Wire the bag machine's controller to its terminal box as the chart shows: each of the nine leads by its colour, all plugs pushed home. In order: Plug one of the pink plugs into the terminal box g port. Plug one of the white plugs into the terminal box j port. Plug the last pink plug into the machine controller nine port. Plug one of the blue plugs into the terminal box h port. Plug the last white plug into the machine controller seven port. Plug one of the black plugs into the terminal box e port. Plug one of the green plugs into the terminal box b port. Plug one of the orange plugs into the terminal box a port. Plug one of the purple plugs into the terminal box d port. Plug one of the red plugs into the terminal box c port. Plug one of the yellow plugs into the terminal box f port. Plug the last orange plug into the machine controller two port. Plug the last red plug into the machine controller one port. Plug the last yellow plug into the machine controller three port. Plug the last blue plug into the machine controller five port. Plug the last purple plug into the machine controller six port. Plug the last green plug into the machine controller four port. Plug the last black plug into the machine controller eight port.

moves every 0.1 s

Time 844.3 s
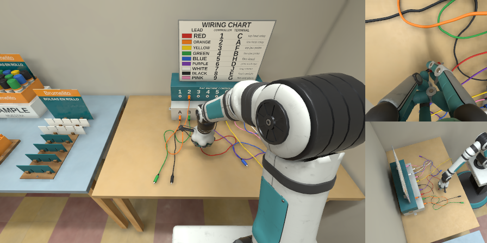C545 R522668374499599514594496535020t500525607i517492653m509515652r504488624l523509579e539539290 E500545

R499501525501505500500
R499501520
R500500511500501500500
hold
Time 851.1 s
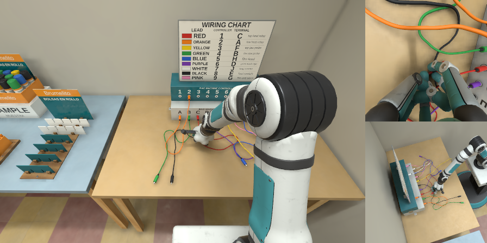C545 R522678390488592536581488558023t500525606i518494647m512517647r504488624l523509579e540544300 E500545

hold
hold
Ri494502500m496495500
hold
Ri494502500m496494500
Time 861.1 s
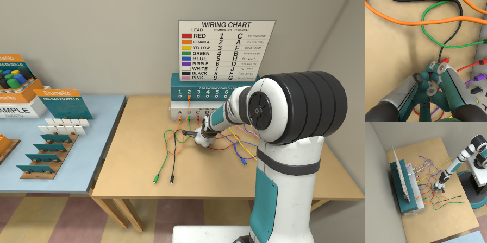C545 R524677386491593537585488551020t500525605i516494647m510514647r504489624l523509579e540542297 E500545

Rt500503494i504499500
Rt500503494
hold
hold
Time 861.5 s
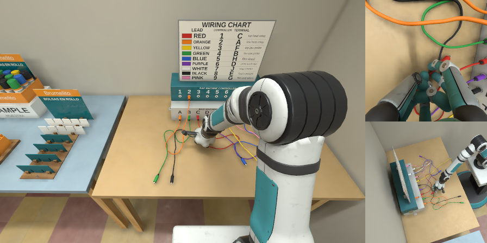C545 R524677386491593537585488551022t500524607i519493647m512516647r504488624l523509579e540542297 E500545

Rt500504493
hold
hold
Rt500503494i498501499m499498500
hold
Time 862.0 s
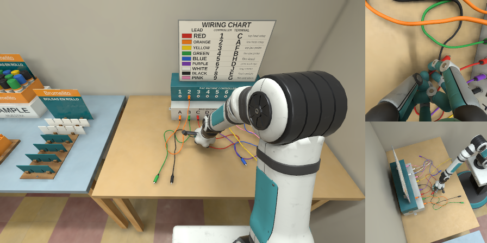C545 R524677386491593537585488551022t500525606i519493647m512516647r504489624l523509579e540542297 E500545

Rt500503494
Ri499501500
hold
hold
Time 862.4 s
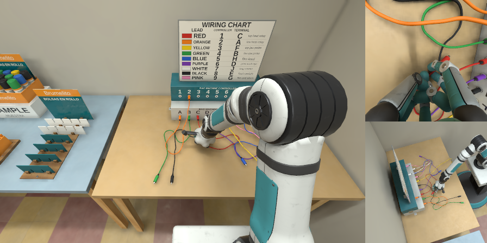C545 R524677386491593537585488551021t500525607i518494647m511515647r504488624l523509579e540542297 E500545

hold
hold
Rt500503494
Rt500503494
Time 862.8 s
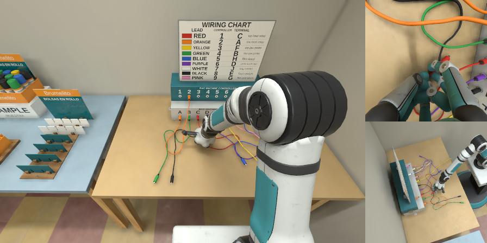C545 R524677386491593537585488551021t500525605i518494647m511515647r504489624l523510579e540542297 E500545

hold
hold
R500500501500497500500t500503494
R500501503500494500500t500503494
R500501504500495500500t500503494
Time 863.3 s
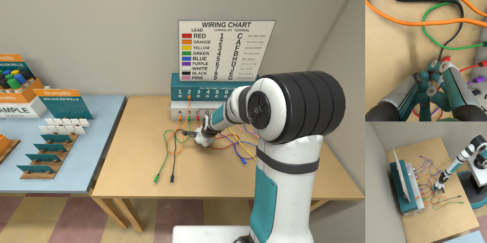C545 R523678387489593536583488555021t500525606i518494647m511515647r504489624l523509579e540543298 E500545

R499500504500496501500
R499499504
R499499504
Rt500503494
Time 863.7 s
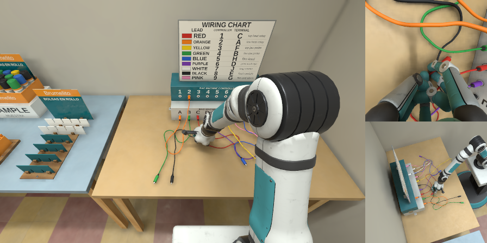C545 R523678389487593536581489558021t500525605i518494647m511515647r504489624l523509579e540544300 E500545

Rt500503494
hold
hold
Rt500503494
Rt500503495
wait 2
Ri494502500m496495500
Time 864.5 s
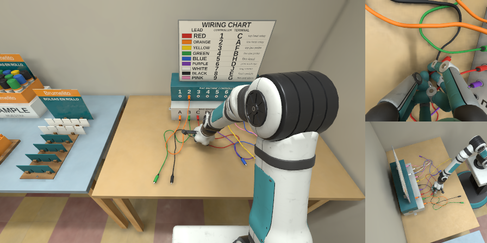C545 R522678389487593536581489558021t500525607i518494647m511515647r504488624l523509579e540544300 E500545

hold
Rt500503494
R501499499t500503494m497496499
Rm496495497
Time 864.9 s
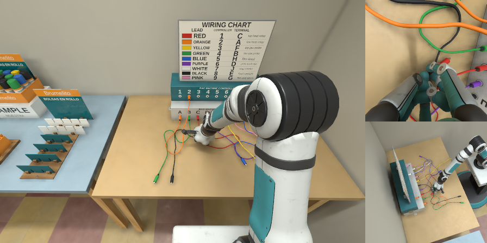C545 R522678390487592536581489558018t500525605i514495648m508512648r504489624l523509579e540544300 E500545

Rm496493496
Rt500503494m496493495
Rt500503494m497492495
Ri499503499
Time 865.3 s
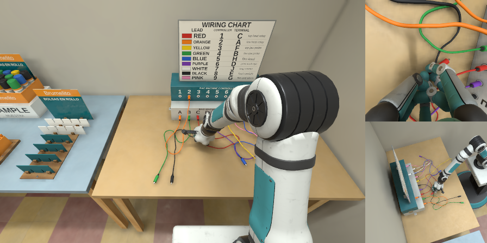C545 R522678389487593536581489558016t500525605i512494647m506509646r504489624l523509579e540544300 E500545

Rt500503493i499505499m500498499
Ri498507499m501500501
Rt500503494i499508499m501501501
Ri498509498
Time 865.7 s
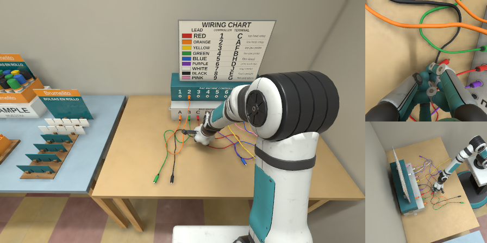C545 R522678389487593536581489558016t500525605i512496647m506510647r504489624l523509579e540544300 E500545

R502496499t500503495m502499500
R502492498i498505498m503498500
R503490497500499500500i499500499m502497499
R503491497t500503493i499498499
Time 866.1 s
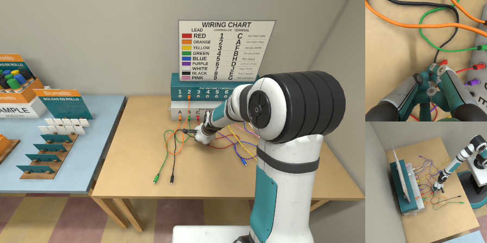C545 R523675389487593536580489558018t500525605i513498647m507512647r504489624l523510579e541543298 E500545

R505495495500499500500m501498499
R506497493500498500500t500503494
R507498492500498500500m500499500
R507499493500498500500t500503494i499500500
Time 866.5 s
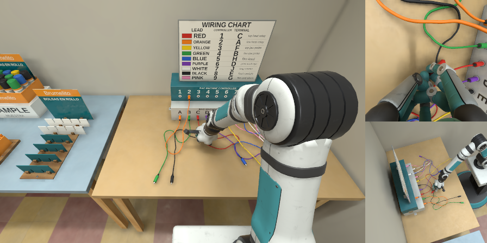C545 R525674386486593535579489560017t500525606i513496647m507511646r504489624l523509579e542541295 E500545

R506502494t500503494
R504504495500499500500
R503506497t500503494
R502507498t500503494
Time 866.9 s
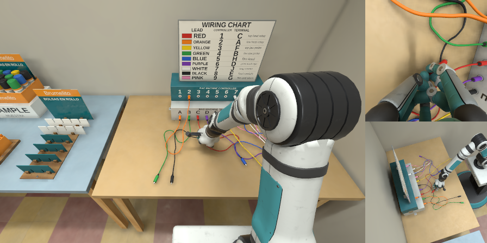C545 R527676385486593535578488562017t500525604i513495647m506511647r504489624l523510579e542542296 E500545

R502504498
Rt500503494
Rt500503495
hold
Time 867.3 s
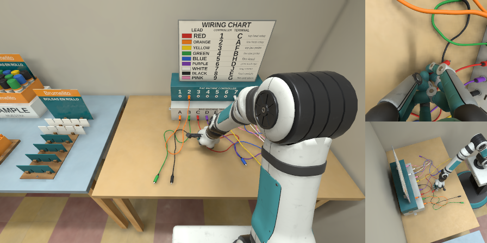C545 R527677385486593535578489562017t500524606i512495647m506511647r504489624l523509579e542542296 E500545

hold
Rt500503494
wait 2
Ri507498500m505505500
Rt500503494
Rt500503494
